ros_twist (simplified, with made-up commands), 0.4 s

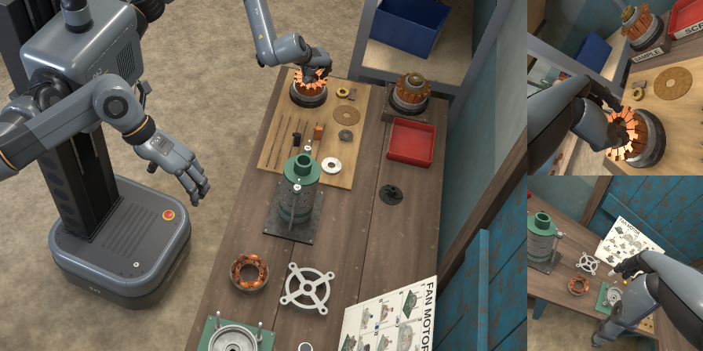R 478 -288 1185, 0 0 -100, 100 0 0, 96, tips 17 -13 122, 29 106 123, 6 107 125, -18 107 121. L 555 394 924, -12 20 -97, -57 -81 -10, 20, tips 17 -20 124, 26 -70 125, 6 -44 75, -13 -40 67. Base. Camera 877 -877 2143, -20 56 -80, 91 41 5

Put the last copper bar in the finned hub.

right_twist: {linear: {x: 0.000, y: 0.000, z: 0.000}, angular: {x: 0.00, y: 0.00, z: 0.00}}
right_gripper: {position: 0.096}
right_thumb: {thumb_x: 0.000, thumb_y: 0.000, thumb_z: 0.000}
right_index: {index_x: 0.000, index_y: 0.000, index_z: 0.000}
right_middle: {middle_x: 0.000, middle_y: 0.000, middle_z: 0.000}
right_ring: {ring_x: 0.000, ring_y: 0.000, ring_z: 0.000}
left_twist: {linear: {x: 0.092, y: -0.181, z: 0.037}, angular: {x: -0.18, y: -0.21, z: 1.10}}
left_gripper: {position: 0.018}
left_thumb: {thumb_x: 0.000, thumb_y: 0.000, thumb_z: 0.000}
left_index: {index_x: 0.000, index_y: 0.000, index_z: 0.000}
left_middle: {middle_x: 0.000, middle_y: 0.000, middle_z: 0.000}
left_ring: {ring_x: 0.000, ring_y: 0.000, ring_z: 0.000}
cmd_vel: {linear: {x: 0.000, y: 0.000}, angular: {z: 0.000}}
